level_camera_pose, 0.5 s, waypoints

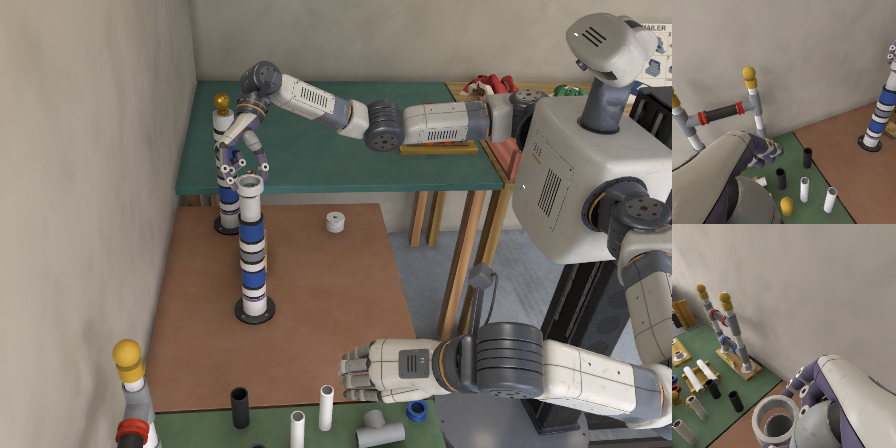R -145 649 988, 36 74 -56, -84 -1 -54, 33, tips 15 14 124, 14 78 126, 6 45 64, -10 41 58, -21 41 52. L 108 647 531, -1 85 53, 100 1 -1, 96, tips 15 12 123, 21 -106 124, 4 -106 125, -13 -107 122, -28 -104 102. Camera 1015, 3 61 80, 100 -5 0
R464662497536574444416499446033t500500500i500500500m500500500r500500500l500500500 L527662383499585553600501499096t500500500i500500500m500500500r500500500l500500500

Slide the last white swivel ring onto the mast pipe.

R463669497536574444416500446018t501508499i501493500r501499501l501500500
